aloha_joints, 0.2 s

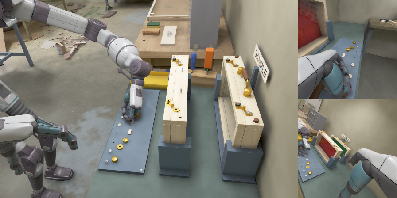R joints 74 99 -54 111 118 -34 -29, 620 -516 347, 25 15 -96, 84 46 29, 119, tips 21 -14 152, 30 130 154, 6 130 155. L joints 76 33 -72 83 98 -59 -12, 654 -6 7, -51 -21 -83, -52 84 11, 1, tips 24 -42 133, 27 -73 136, 9 -54 82. Torso joints 472. Base. Camera 952 -829 783, -16 77 -62, 99 15 -6
[1.328, 0.578, -1.253, 1.450, 1.704, -1.022, -0.205, 0.01, 0.024, -0.042, 0.133, 0.027, -0.073, 0.136, 0.009, -0.054, 0.082, 1.285, 1.727, -0.941, 1.932, 2.057, -0.588, -0.507, 1.00, 0.021, -0.014, 0.152, 0.030, 0.130, 0.154, 0.006, 0.130, 0.155, 0.472, 0.000, 0.000, 0.000]

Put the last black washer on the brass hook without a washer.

[1.337, 0.585, -1.248, 1.469, 1.703, -1.031, -0.186, 0.00, 0.025, -0.047, 0.131, 0.028, -0.068, 0.134, 0.009, -0.054, 0.080, 1.285, 1.727, -0.941, 1.932, 2.057, -0.588, -0.507, 1.00, 0.021, -0.014, 0.152, 0.030, 0.130, 0.154, 0.006, 0.130, 0.155, 0.472, 0.000, 0.000, 0.000]
